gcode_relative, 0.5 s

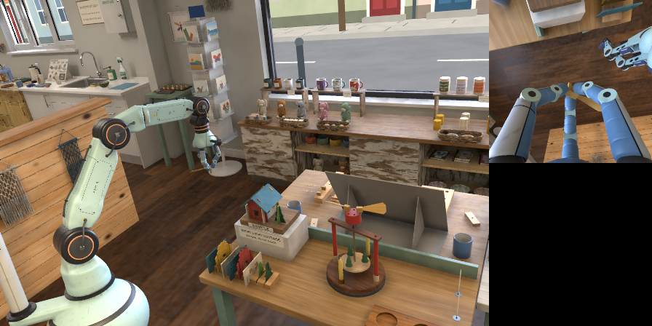R 261 -496 312, -5 0 -100, -6 100 0, 11, tips 0 -13 146, 12 7 147, -12 7 147. Base. Camera -1229 -407 987, 90 -14 -42, -22 -97 -14

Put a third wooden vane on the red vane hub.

G91 G1 X0.0 Y0.0 Z0.0 A0.0 B0.0 C0.0 S0.0
M100 (base) -45.6 -22.7 2.2
